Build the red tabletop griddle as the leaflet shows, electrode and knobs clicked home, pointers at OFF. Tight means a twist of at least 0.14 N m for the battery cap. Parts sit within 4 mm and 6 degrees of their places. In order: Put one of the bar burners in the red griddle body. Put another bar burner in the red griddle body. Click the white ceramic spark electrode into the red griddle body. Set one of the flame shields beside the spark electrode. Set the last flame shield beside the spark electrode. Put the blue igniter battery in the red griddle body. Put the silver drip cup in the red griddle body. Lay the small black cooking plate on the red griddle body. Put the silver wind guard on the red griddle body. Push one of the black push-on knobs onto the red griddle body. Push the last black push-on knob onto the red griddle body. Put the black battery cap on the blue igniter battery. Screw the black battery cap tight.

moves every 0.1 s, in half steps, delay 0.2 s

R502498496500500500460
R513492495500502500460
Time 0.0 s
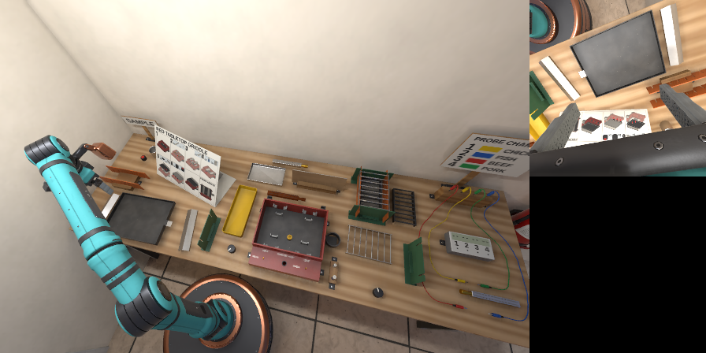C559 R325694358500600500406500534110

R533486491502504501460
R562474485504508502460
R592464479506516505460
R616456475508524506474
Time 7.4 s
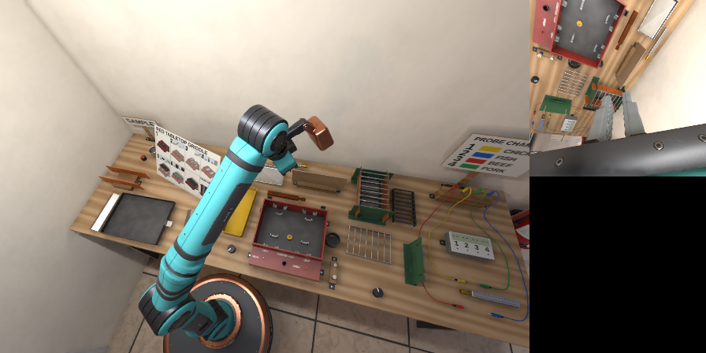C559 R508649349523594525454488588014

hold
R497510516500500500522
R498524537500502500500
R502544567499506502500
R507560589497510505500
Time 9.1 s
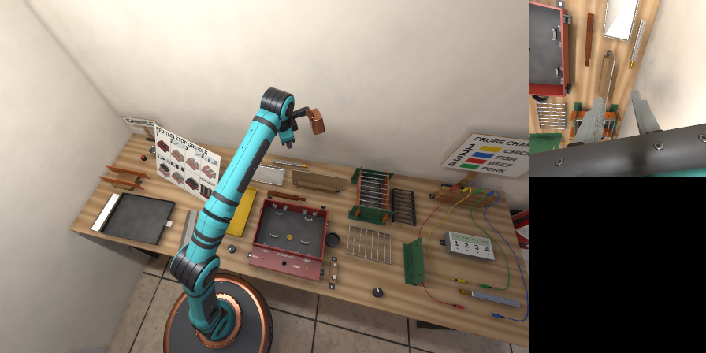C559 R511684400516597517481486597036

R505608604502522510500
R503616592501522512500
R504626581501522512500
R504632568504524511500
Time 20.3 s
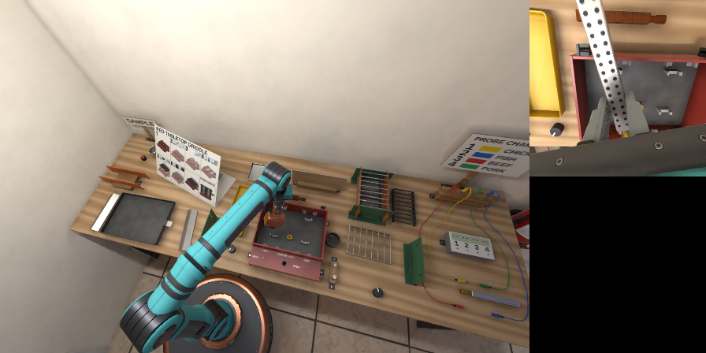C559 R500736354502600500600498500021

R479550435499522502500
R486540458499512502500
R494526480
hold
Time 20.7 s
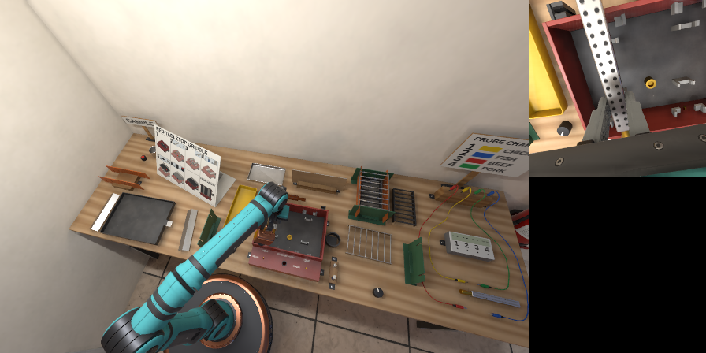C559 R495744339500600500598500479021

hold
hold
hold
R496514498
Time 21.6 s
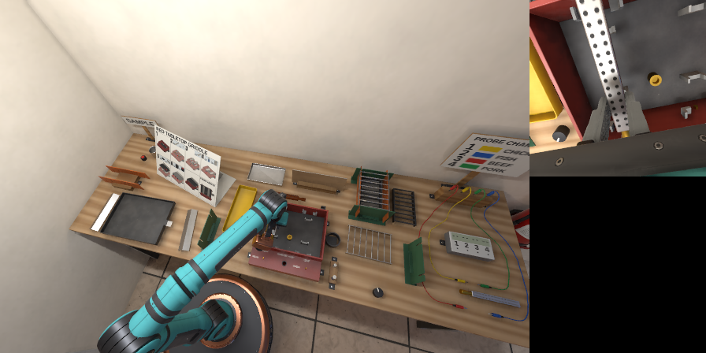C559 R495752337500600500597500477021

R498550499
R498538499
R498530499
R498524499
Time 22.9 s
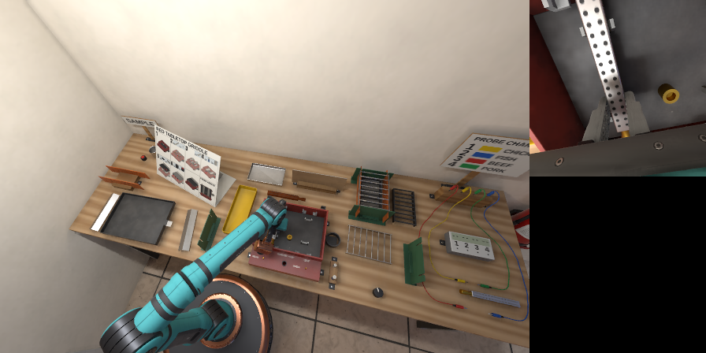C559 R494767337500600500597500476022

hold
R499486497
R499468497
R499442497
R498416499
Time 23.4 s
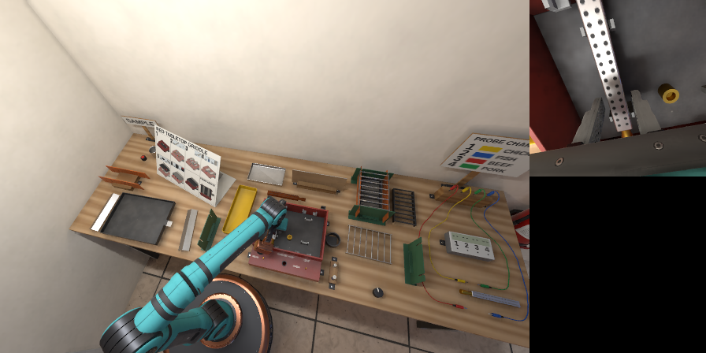C559 R494766337500600500597500476037

R498400499
R498396499
R498406499
R498426499
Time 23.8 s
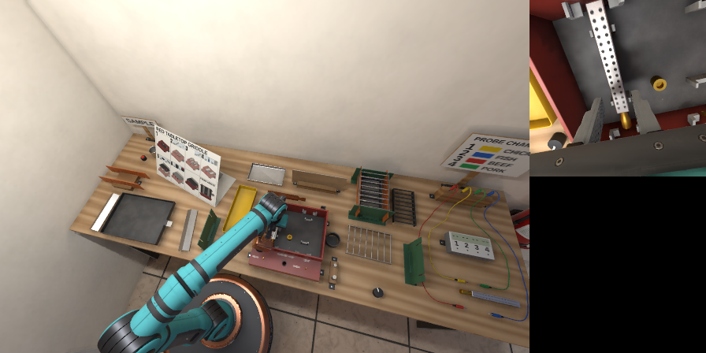C559 R495756337500600500597500476037

R498448499
hold
R499486497
hold
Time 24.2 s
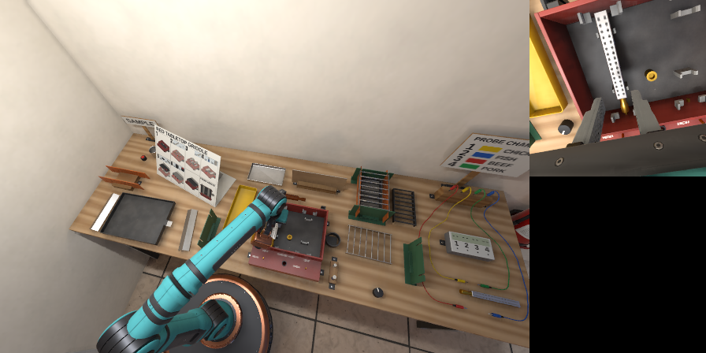C559 R494743337500600500597500476037

hold
hold
B500497500
B500490500
B499478500
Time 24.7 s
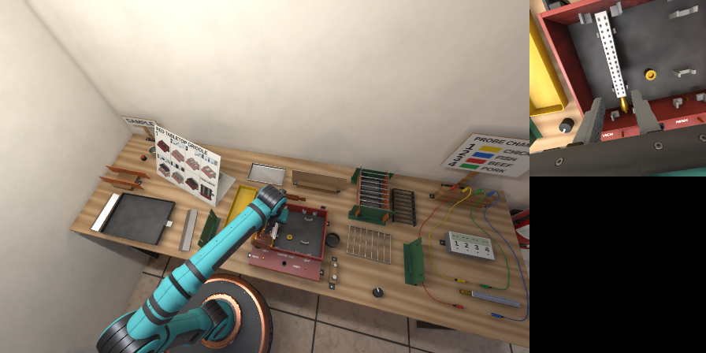C559 R494742337500600500597500476037

B498465500
B498454500
B498445500
B498438500
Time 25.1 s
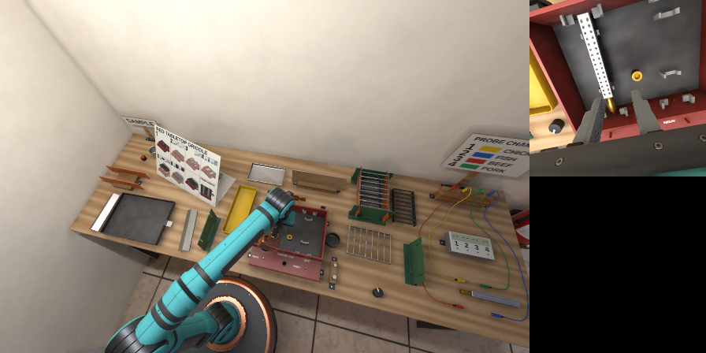C559 R503742333501600500597499476037

R501498498 B497433500
B497430500
B497429500
B498431500
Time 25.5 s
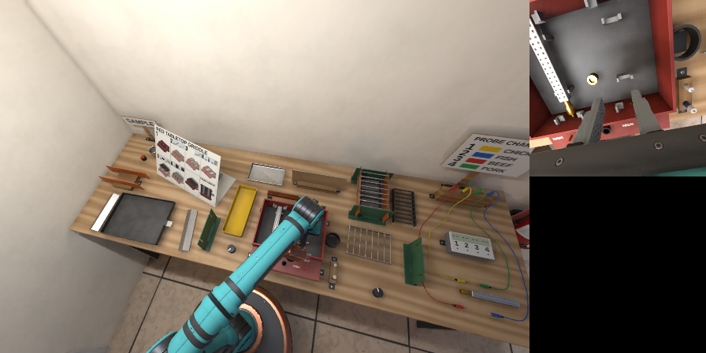C559 R527742324500600500597500476037

B498435500
B498441500
B498449500
B498460500
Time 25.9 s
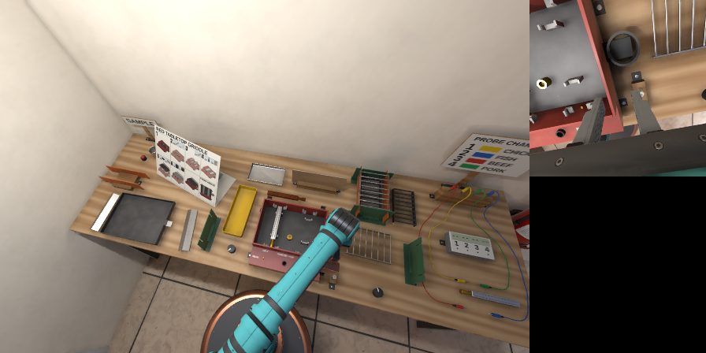C559 R553742314500600500597500476037

B499471500
B499483500
hold
hold
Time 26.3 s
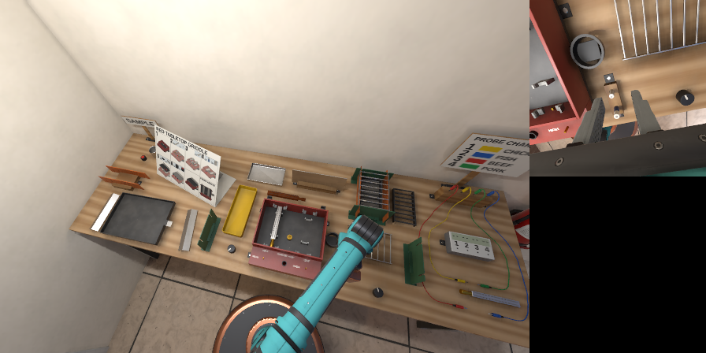C559 R567742308500600500597500476037

hold
hold
hold
hold
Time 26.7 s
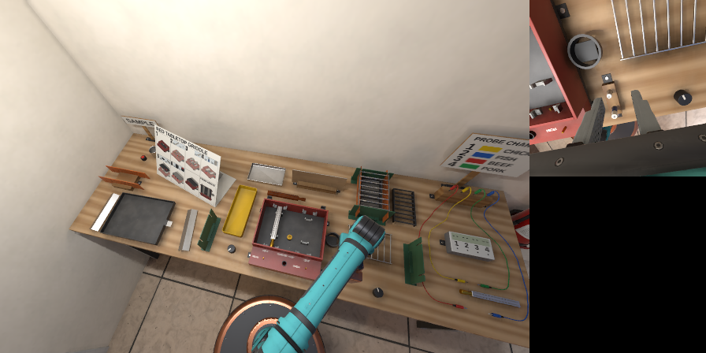C559 R567742308500600500597500476037

R516490494500498500500
R536484488500496500500
R570482478500488500500
R598486469500478500500
R622494462500466500500
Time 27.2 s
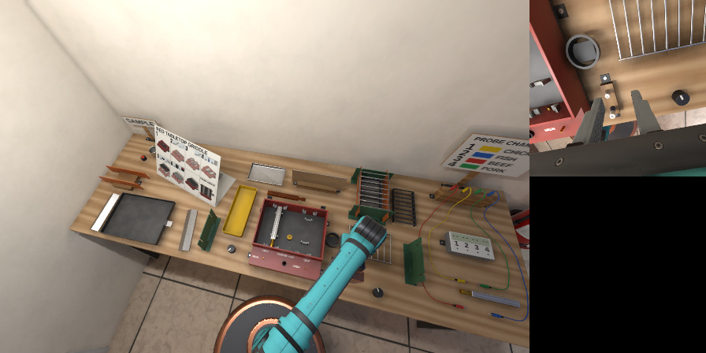C559 R569742307500600500597500477037

R634502459499456502500
R639506457499450502500
R640508455499448502500
R640508455500448500500
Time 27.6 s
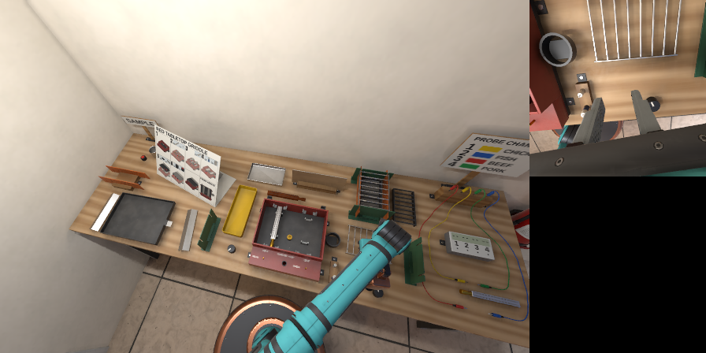C559 R583740303500600500599500489037

R640508455500448500500
R642508456500448500500
R642510456497448501500
R642510456497448501500
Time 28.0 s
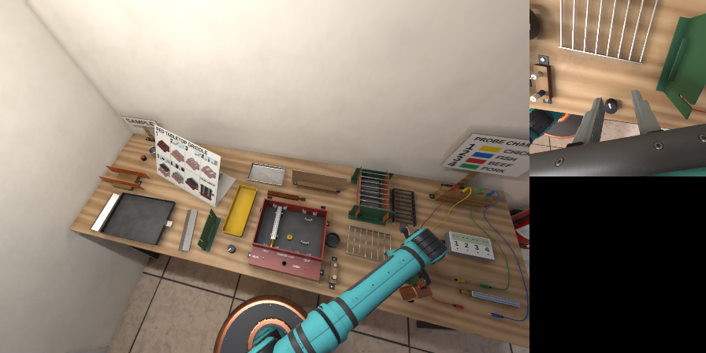C559 R605742297498600500599502516037

R640510455497448501500
R640510455498448499500
R642510456500446500500
R642510456498446499500
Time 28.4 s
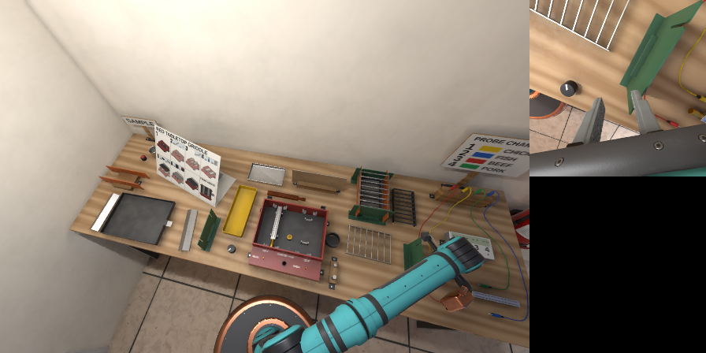C559 R630744290497600499589504546037

R642510456497446501500
R642510456497448501500
R640510455498448499500
R642510456498448499500
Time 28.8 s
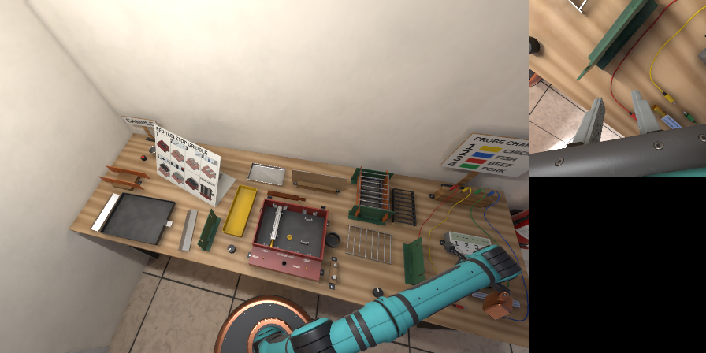C559 R652745283496600497572505569037

R639512457498448499500
R639516457498448499500
R637522458498450499500
R627530460498458499500
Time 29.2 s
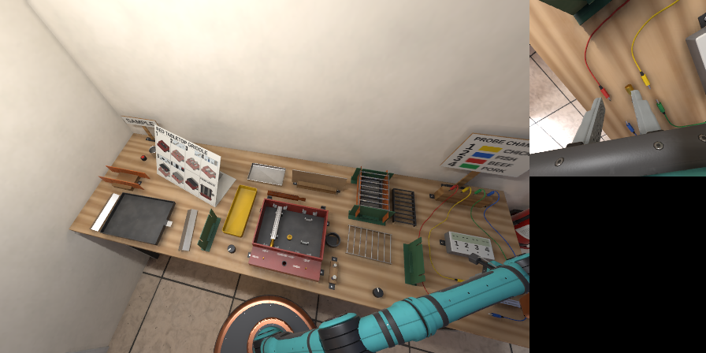C559 R674747277497600495550506586037

R609538465498468499500
R578540475498480499500
R548536483
R521522492
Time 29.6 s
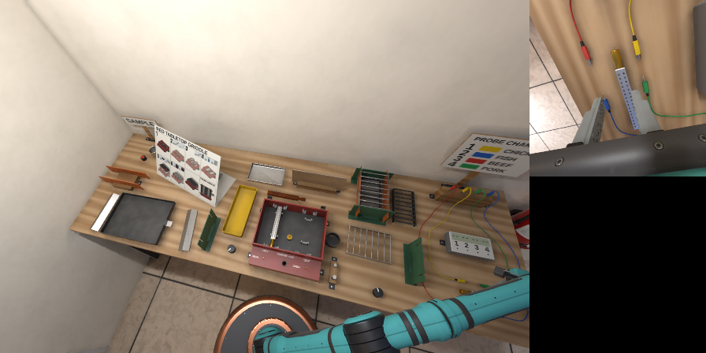C559 R694752271498600494528507596037

R506510496
hold
hold
hold
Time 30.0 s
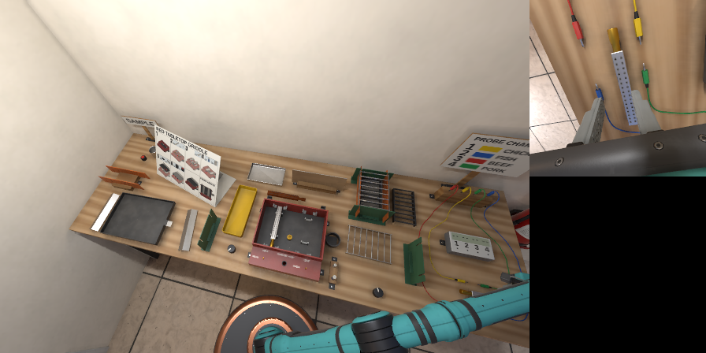C559 R701757269498600493523507597037

hold
R500516500
R504538502
R506564505500498500500
R510580507
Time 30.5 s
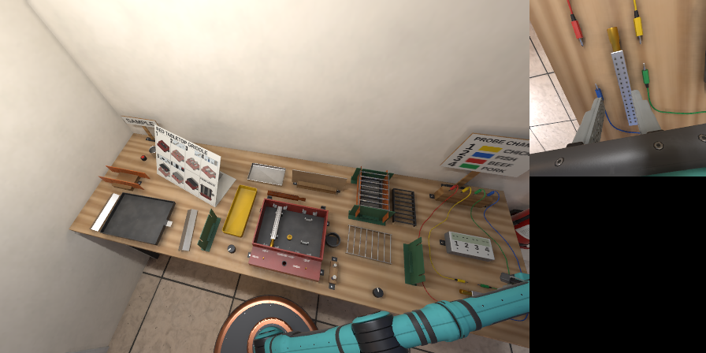C559 R701757269498600493524507597037

R507582503
R505572503
R503556499
R501538498
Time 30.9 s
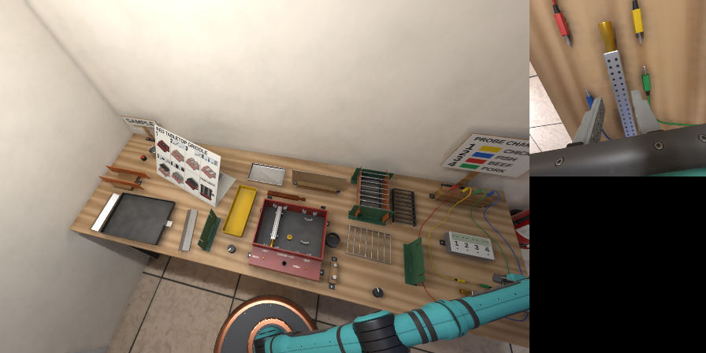C559 R702768270498600493523507597037

R501522498
R498510499
hold
hold
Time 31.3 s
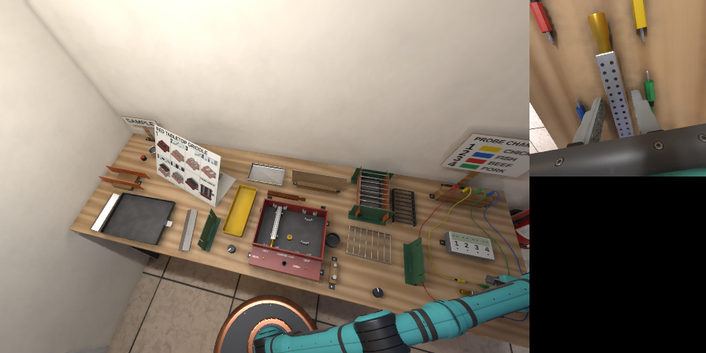C559 R703776270498600493523507597037

hold
R498496499500500500463
hold
hold
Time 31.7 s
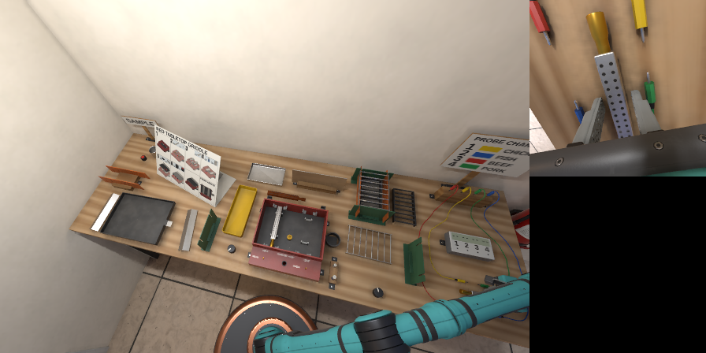C559 R703777270498600493523507597037

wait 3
R498494499
R498478499
R496456498
R491424500
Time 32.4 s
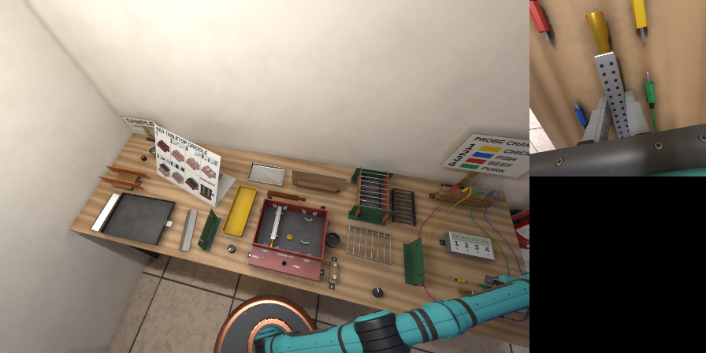C559 R703777270498600493523507597021

R483398503
R461382513
R437378521
R408388532500494500500
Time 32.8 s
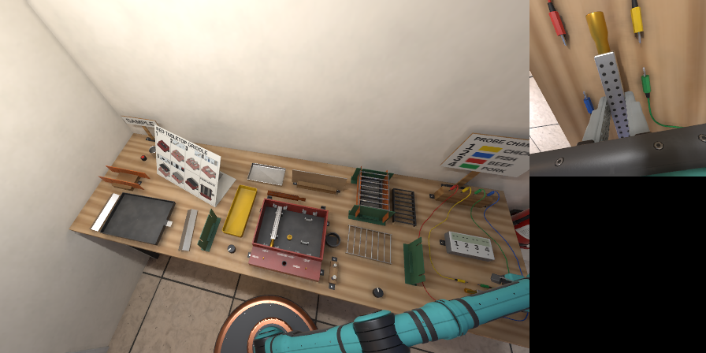C559 R702767270498600493523507597021

R388404541500488500500
R375422545502478501500
R364438549502470501500
R360452549503462499500
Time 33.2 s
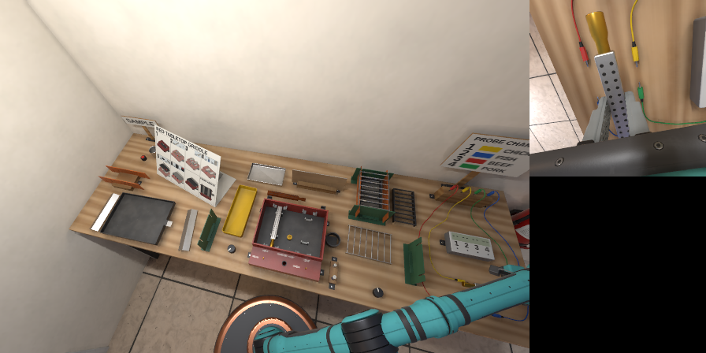C559 R689750275499600493519507598021

R357460550503460499500
R356468552503458499500
R356474554504458502500
R354480553504458502500
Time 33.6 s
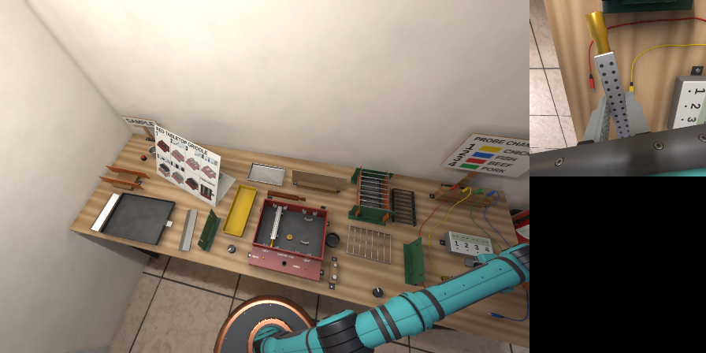C559 R668743283501600494500506600021

R354484553504458502500
R354488553502458501500
R354490553502458501500
R354496553502458501500
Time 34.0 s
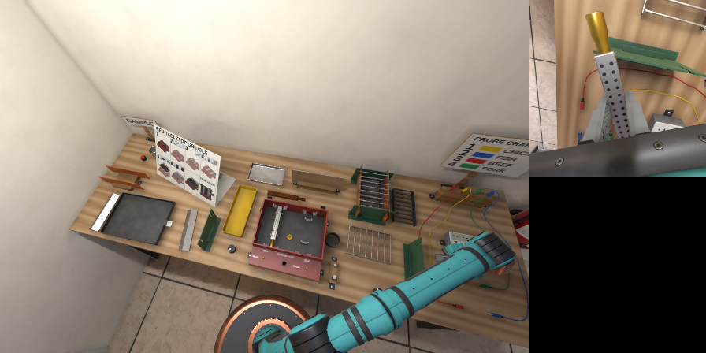C559 R648741290501600495480505598021

R354498553504458502500
R354502553504458502500
R354504553504458502500
R354506553502458501500
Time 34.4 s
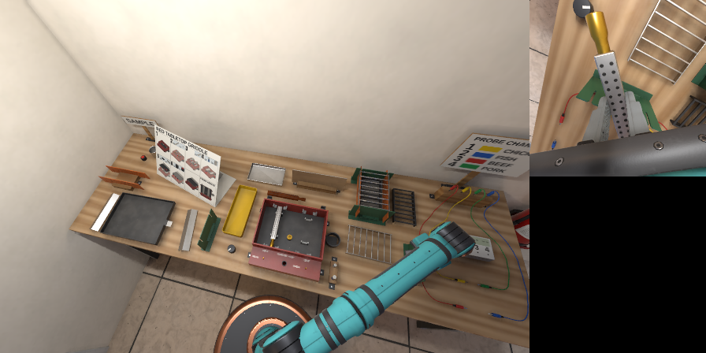C559 R623740300502600496456504590021

R354506553502458501500
R354508553502458501500
R353508555503458504500
R353508555503458504500
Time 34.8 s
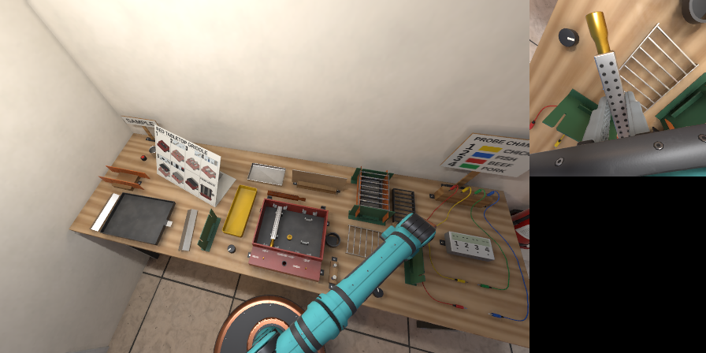C559 R601742308503600497437504577021

R353506555503458504500
R351506554503458504500
R352506552503458504500
R354506553501458503500
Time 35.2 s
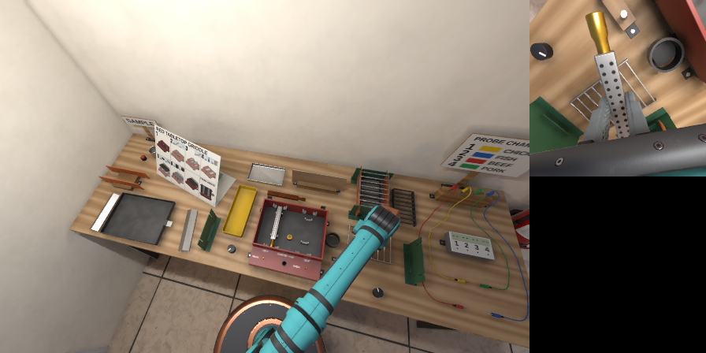C559 R579743317502600499421502561021

R354508553501458503500
R355508556501458503500
R356508554503460504500
R366506550503468504500
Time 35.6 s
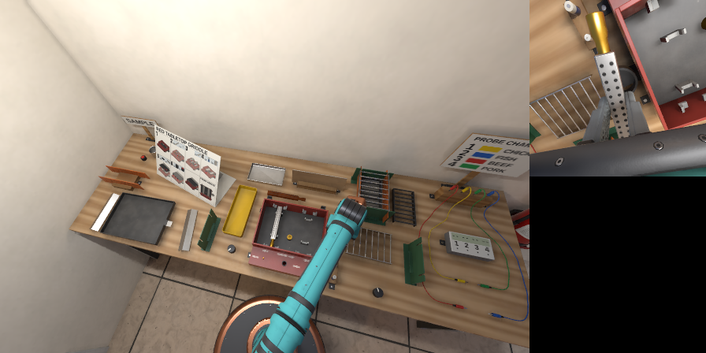C559 R556745325502600499409502542021

R380504543501478503500
R407504534501488503500
R433502526
R460500514
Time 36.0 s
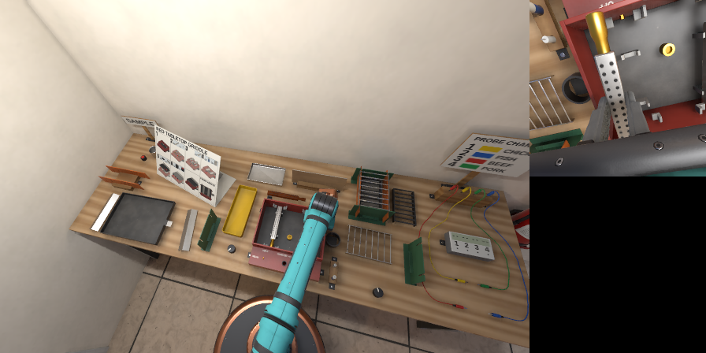C559 R536746332501600500403501525021

hold
hold
hold
hold
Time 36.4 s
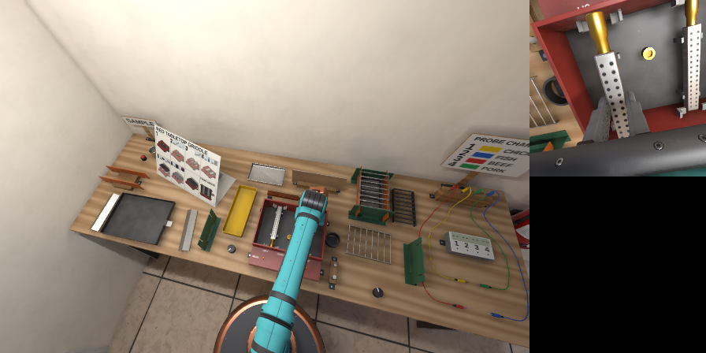C559 R529747335500600500403500524021

hold
hold
hold
R503498499
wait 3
R499496497
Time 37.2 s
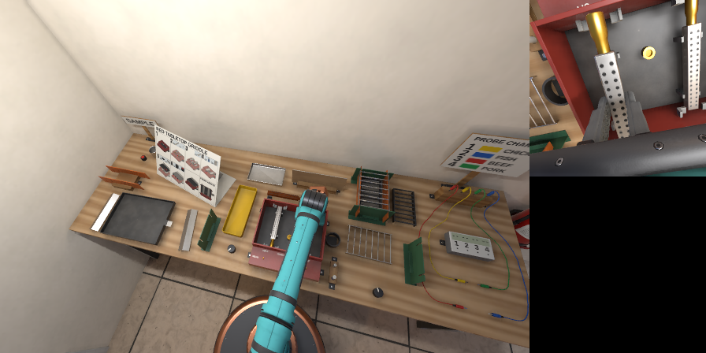C559 R530747335500600500403500524021

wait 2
R501514494500498500500
R502532492
R500552491
R501562494500498500500
R500568496
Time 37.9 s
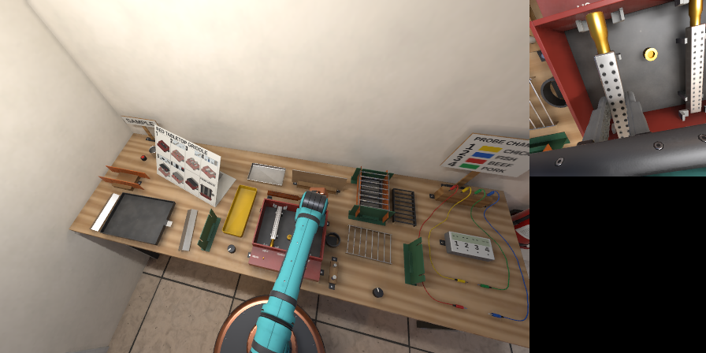C559 R530750334500600500403500523021

R499566497
R499558497
R499546497500500500500
R499534497
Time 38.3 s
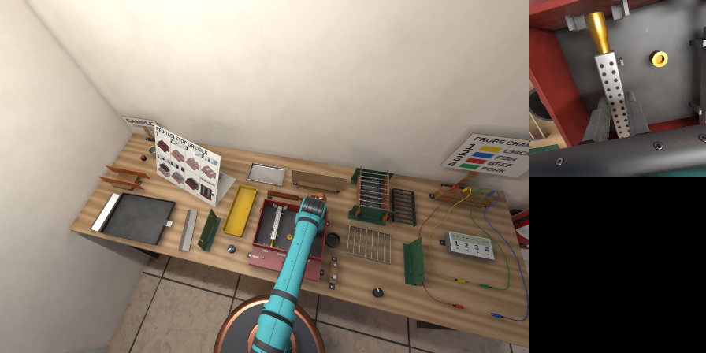C559 R530760334500600500403500523021

R499526497
R499518497
hold
hold
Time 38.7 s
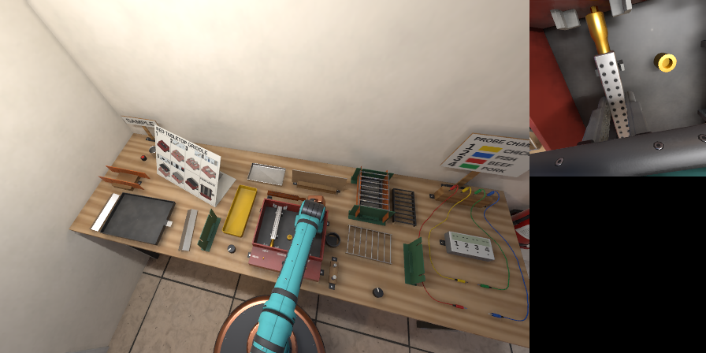C559 R530766334500600499403500523021

hold
R500498500500500500516
hold
hold
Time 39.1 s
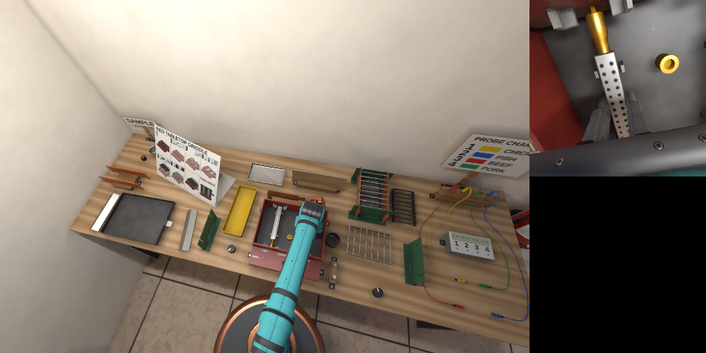C559 R530767334500600500403500523021

hold
R499492497
R499474497
R500450496500502500500
R508416488500510500500
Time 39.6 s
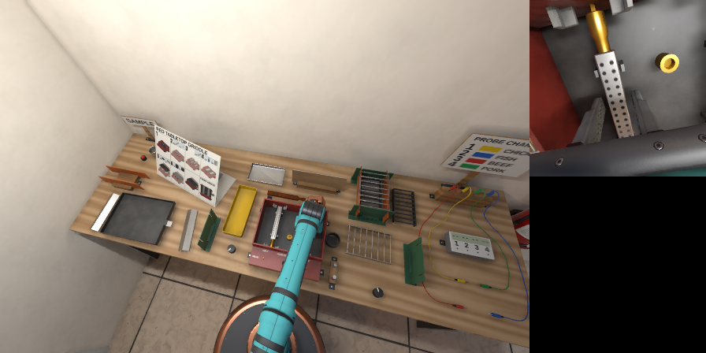C559 R530767334499600500403500523037

R519394474500520500500
R540390448500530500500
R561404422500536500500
R578434399500540500500
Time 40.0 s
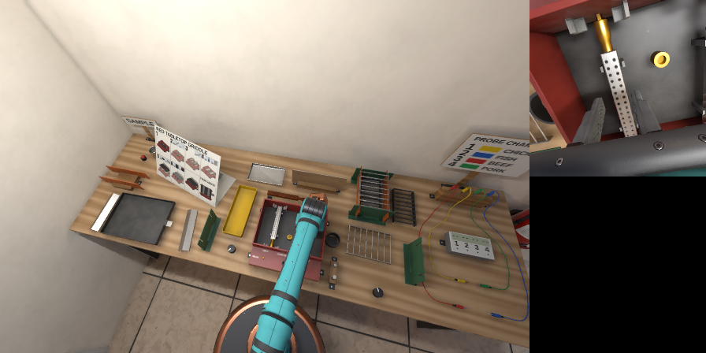C559 R531757333499600500404500527037

R588462387501542498500
R593492380499544497500
R593516380499544497500
R582542395498540499500
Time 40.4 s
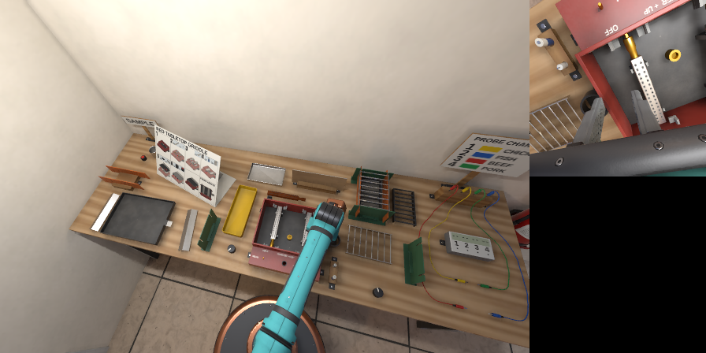C559 R541745320499600500411499545037

R566562416498534499500
R543564445499524497500
R524556467499514497500
R509536485
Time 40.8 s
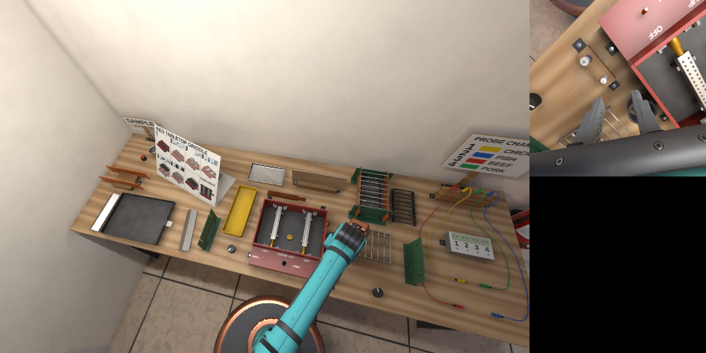C559 R555749304499600501423499564037

hold
hold
R499502497
hold
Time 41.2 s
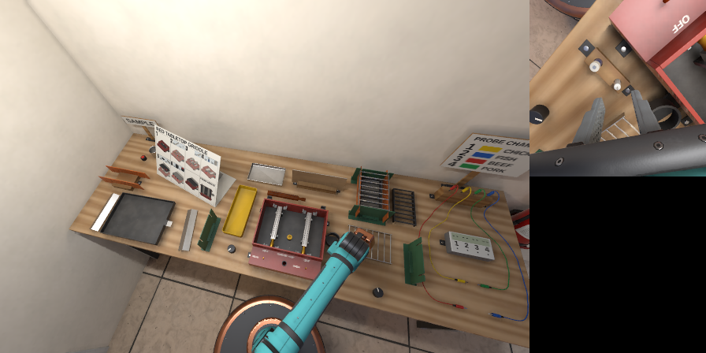C559 R558756300500600500427500568037

hold
R501522498500500500493
R501546498
R501568498
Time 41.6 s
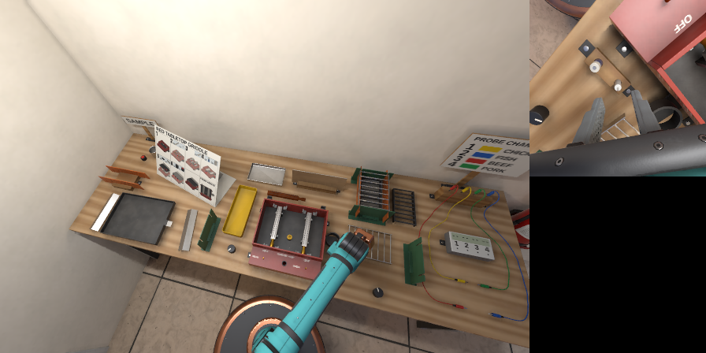C559 R558757300500600500427500568037

R498574499
R498564499
R498550499
R499530497
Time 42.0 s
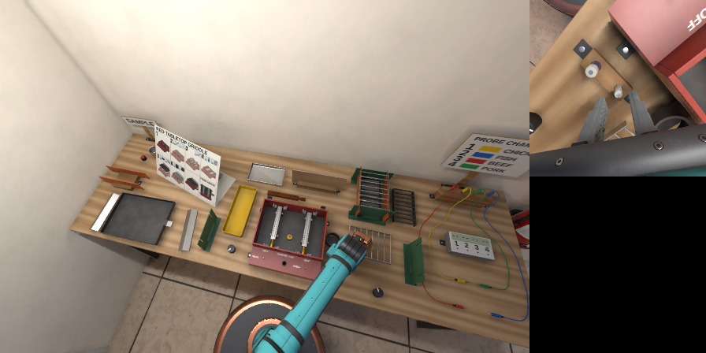C559 R558765300500600500427500568030

hold
hold
hold
hold
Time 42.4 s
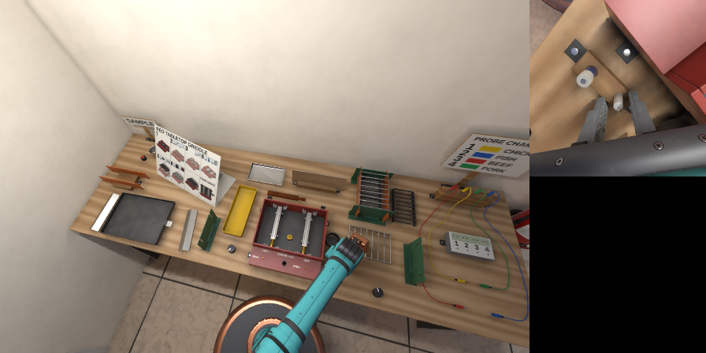C559 R558772300500600500427500568030

R498498499500500500470
hold
hold
hold
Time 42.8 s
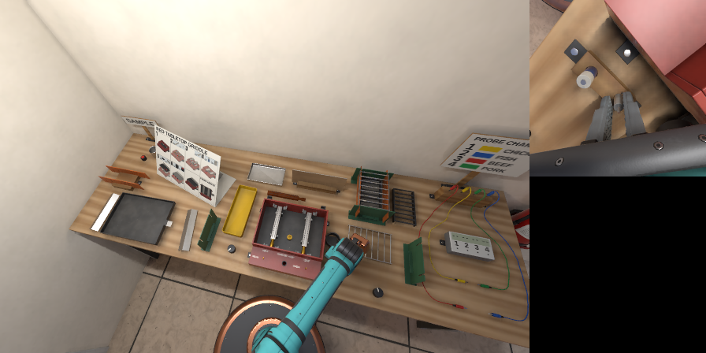C559 R558772299500600500427500568011

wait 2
R500488500
R500472500
R498448499500504500500
R496422498500508500500
R493398501500516500500
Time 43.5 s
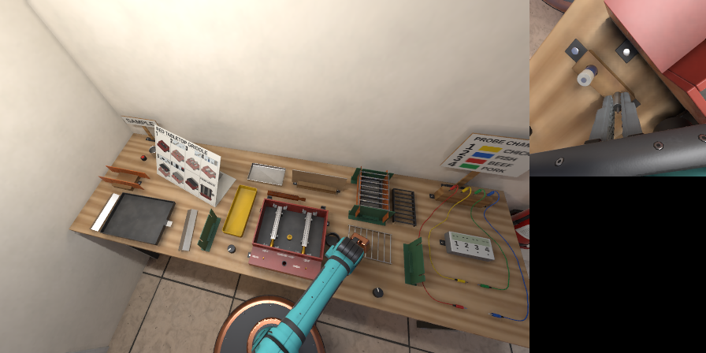C559 R558770300500600500427500568011

R486378507500526500500
R470374517500536500500
R451378530500542500500
R429400544500544500500
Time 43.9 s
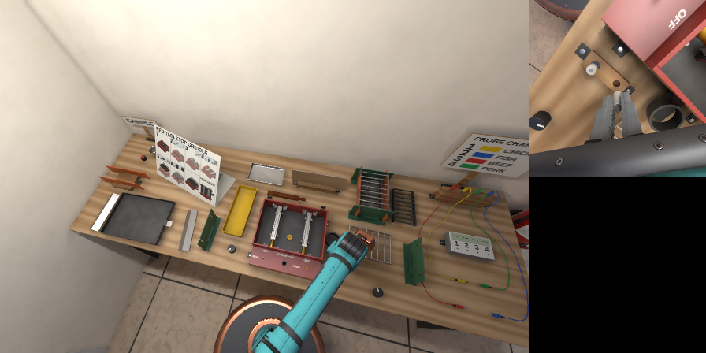C559 R557758300500600500432500573011

R407430558500544500500
R392468566499544502500
R385502572501544503500
R384526574501544503500
